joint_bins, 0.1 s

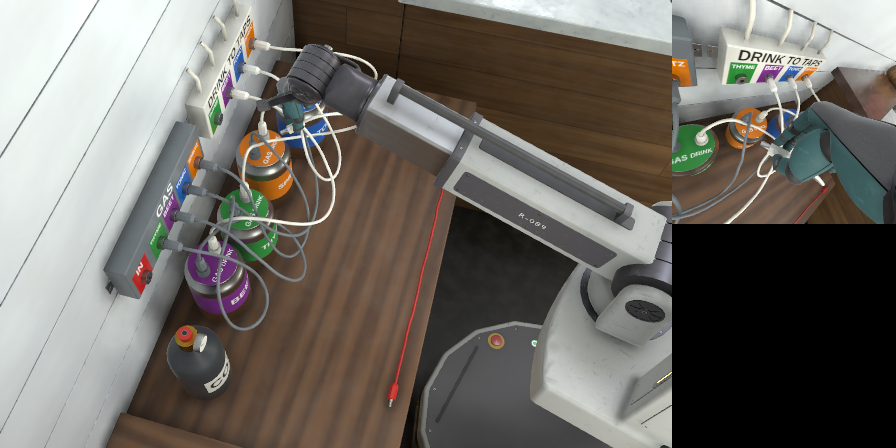R joints -4 101 128 -19 -80 44, 716 12 1111, -11 11 -99, 77 -62 -16, 10, tips 15 35 122, 23 60 122, 6 61 123, -8 29 64, -17 31 56. Torso joints 709. Base. Camera 226 662 2155, 26 -42 -87, -85 -53 0

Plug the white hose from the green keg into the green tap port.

127 126 138 124 128 153 0 128 128 128 128 128 128 128 128 128 128 128 128 128 128 128 128 128 128 128
